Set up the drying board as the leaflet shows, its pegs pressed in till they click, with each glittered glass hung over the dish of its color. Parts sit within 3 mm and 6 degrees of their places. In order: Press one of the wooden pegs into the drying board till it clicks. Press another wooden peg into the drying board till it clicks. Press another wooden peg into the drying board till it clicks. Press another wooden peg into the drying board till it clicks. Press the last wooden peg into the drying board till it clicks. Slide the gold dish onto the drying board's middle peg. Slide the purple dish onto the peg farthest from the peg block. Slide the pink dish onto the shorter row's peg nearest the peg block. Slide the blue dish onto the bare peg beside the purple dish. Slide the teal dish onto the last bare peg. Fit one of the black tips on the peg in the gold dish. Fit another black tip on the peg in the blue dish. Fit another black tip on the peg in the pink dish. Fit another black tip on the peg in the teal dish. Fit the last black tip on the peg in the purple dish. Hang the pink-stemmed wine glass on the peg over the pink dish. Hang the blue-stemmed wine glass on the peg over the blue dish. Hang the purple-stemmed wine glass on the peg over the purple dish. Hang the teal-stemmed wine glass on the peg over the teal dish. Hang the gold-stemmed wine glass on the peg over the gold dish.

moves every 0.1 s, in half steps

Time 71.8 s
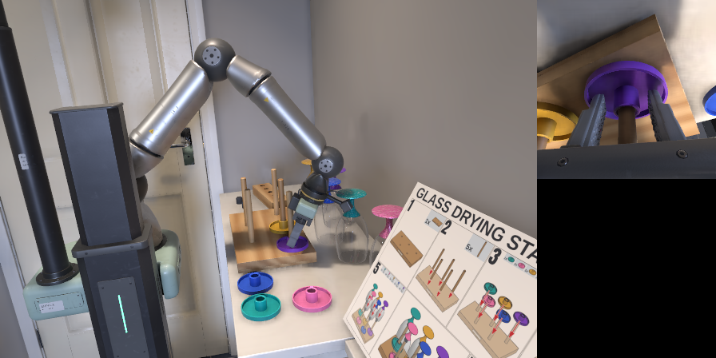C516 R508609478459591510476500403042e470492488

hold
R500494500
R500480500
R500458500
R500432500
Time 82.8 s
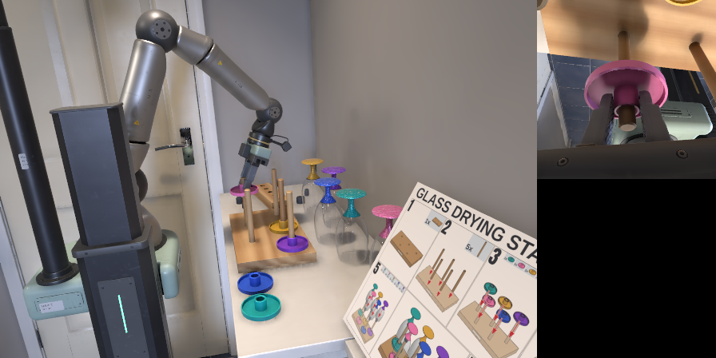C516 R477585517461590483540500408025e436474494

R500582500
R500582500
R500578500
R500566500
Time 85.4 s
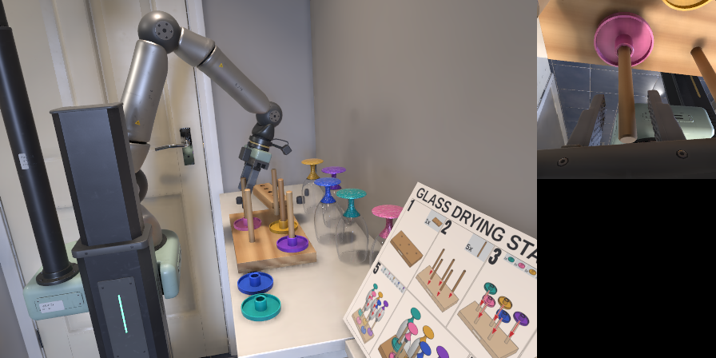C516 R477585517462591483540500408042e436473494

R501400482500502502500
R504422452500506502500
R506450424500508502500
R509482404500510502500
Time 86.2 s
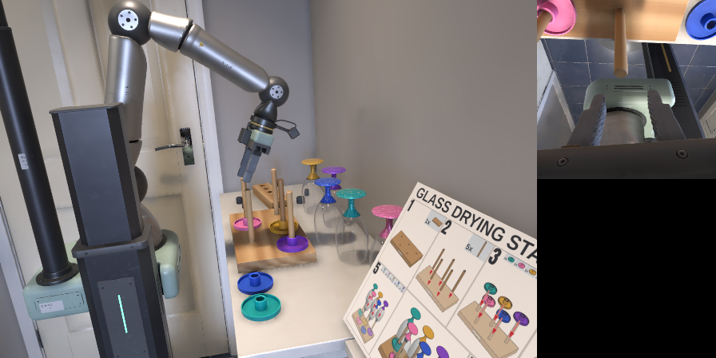C516 R480568484459591488528500404042e426469482

R509526394500510500500
R508526396498510500500
R510534400498510500500
R511548407498510500500e549514484
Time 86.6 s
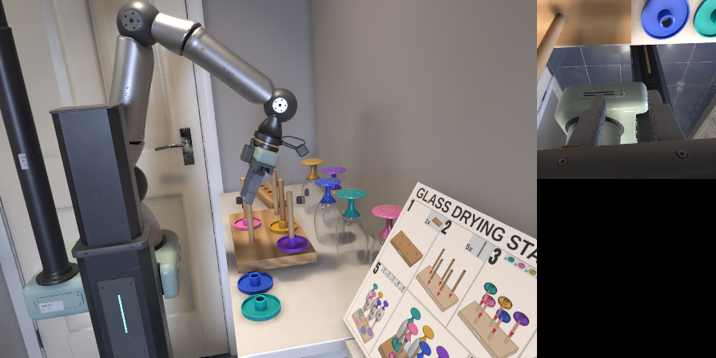C516 R481573464458590492521500402042e433471479

R509564418498508500500
R506580436500506500500
R505592458
R504598476498502498500
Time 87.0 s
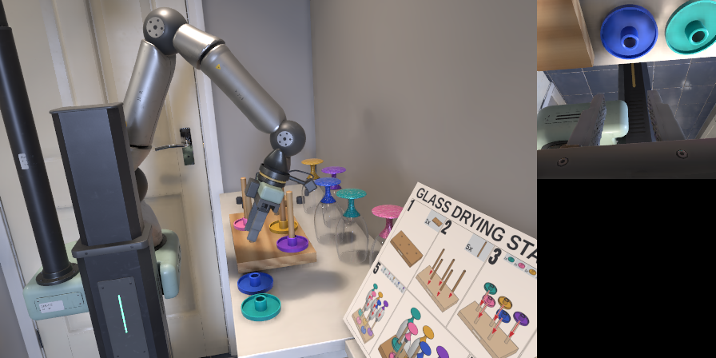C516 R483592447457590494515501401042e448476476

R502588490
R500564498
R500538500
hold
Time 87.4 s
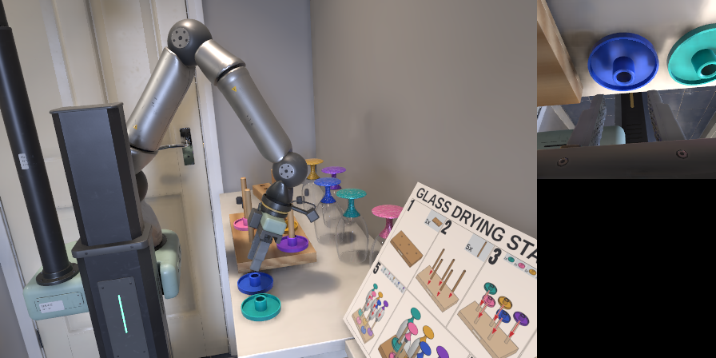C516 R483606445458590494515500401042e459483476

hold
hold
hold
R500512500
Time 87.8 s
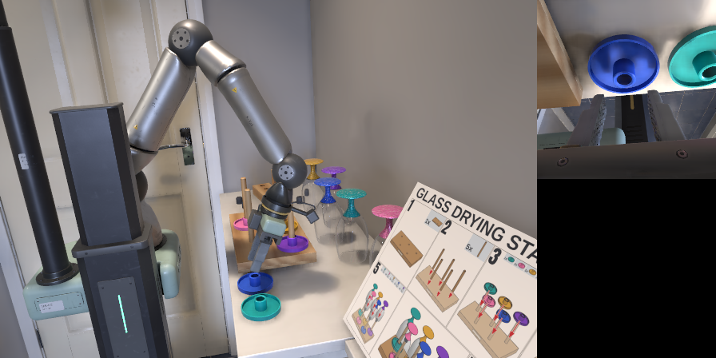C516 R483607445458591494515500401042e459483476

R500522500
R502532500
R500538500
R500534500
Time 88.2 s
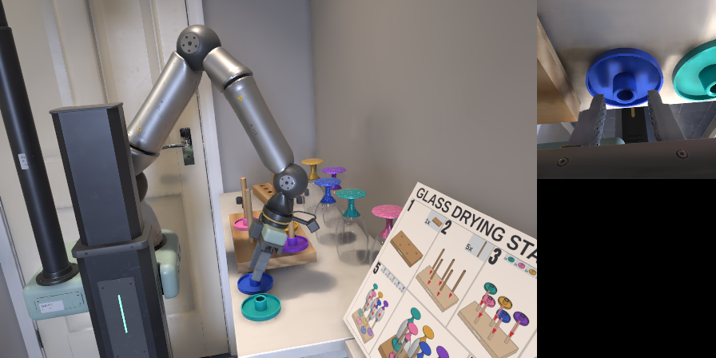C516 R483613445458591494514500401042e464486476

R500524500
R500514500
hold
hold
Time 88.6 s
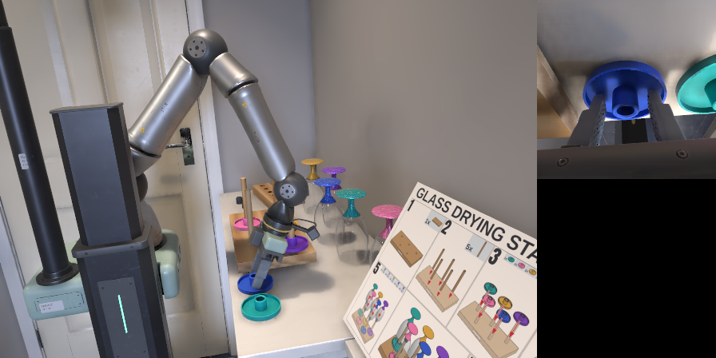C516 R483617445458591494515500401042e466488476

R500498500500500500460
R500500500500500500460
R500500500500500500463
hold
R500498500
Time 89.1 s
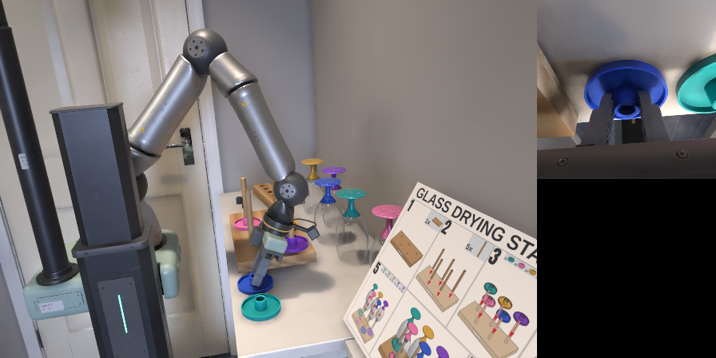C516 R483617445458591494515500401025e466488476

R500486500
R500470500
R500446500
R500426502
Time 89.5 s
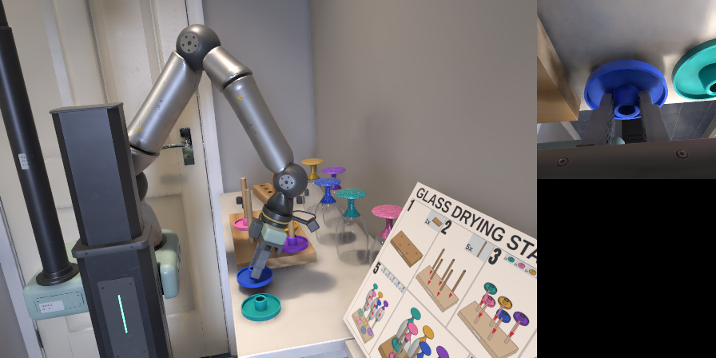C516 R484610445458591494515500401025e461484476

R500412502
R499406504
R499406516
R499408530
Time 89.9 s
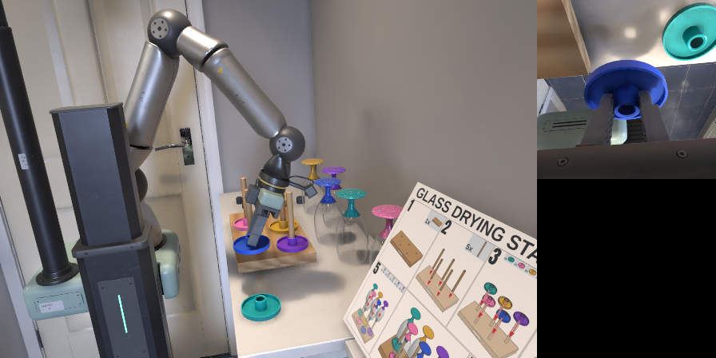C516 R483589447459591494515500401025e446475477

R497416546
R496428560
R496442576
R494454586
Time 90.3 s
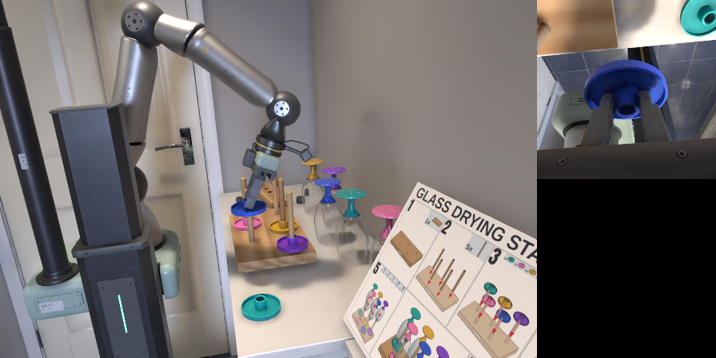C516 R483573460458591493515499401025e432471479

R494464590
R496472590
R496480588
R496490578
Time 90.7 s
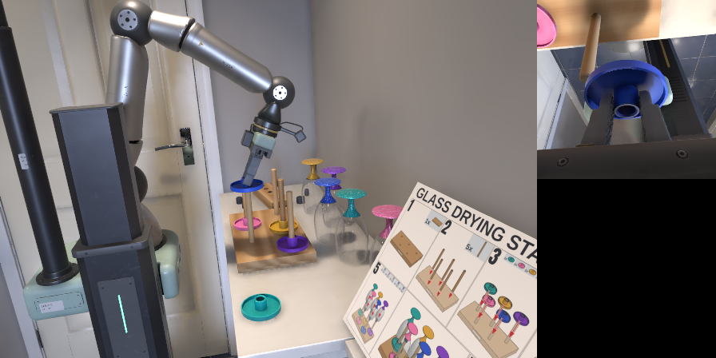C516 R481566480458591493515499401025e427469481

R495504556
R497512532
R500510514
hold
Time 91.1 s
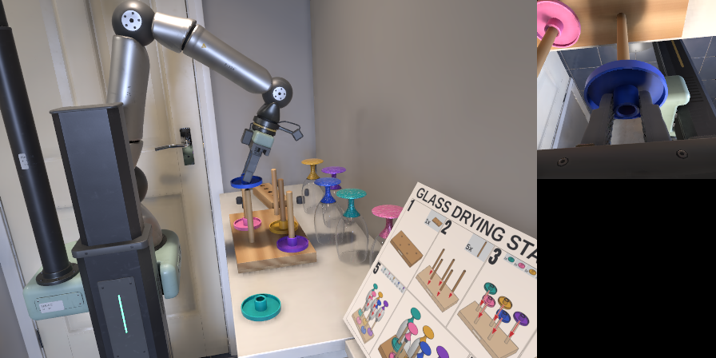C516 R481568489458591493515500401025e427469483

hold
hold
hold
R500510500
R500520500
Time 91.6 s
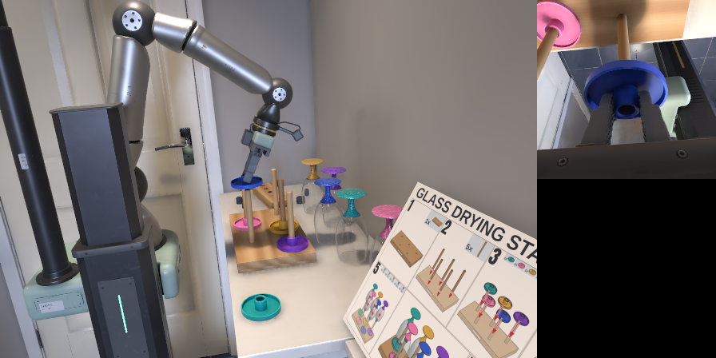C516 R481568489458591494514500401025e428470483

R500522500
R500520500
R500522500
R500528500
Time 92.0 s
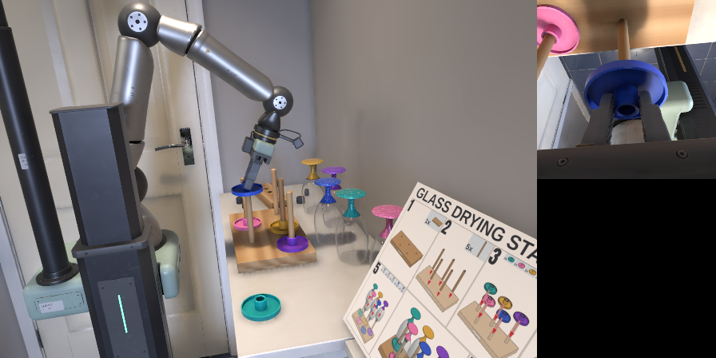C516 R481574489458591494515500401025e431470484

R500544500e526508502
R500564500
R500576500
R500580502
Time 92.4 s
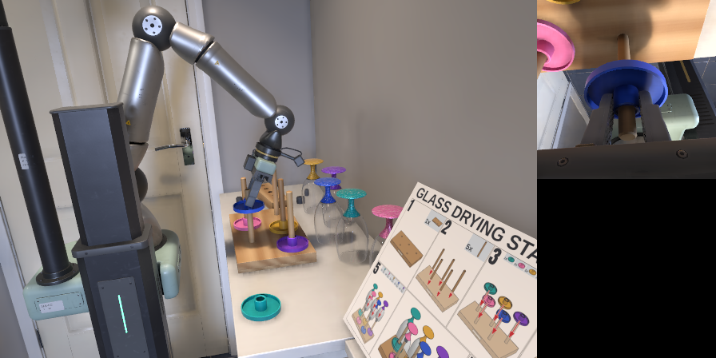C516 R481587489458590493515500401025e439473486

R500582500
R502580500
R500568500
R500552500
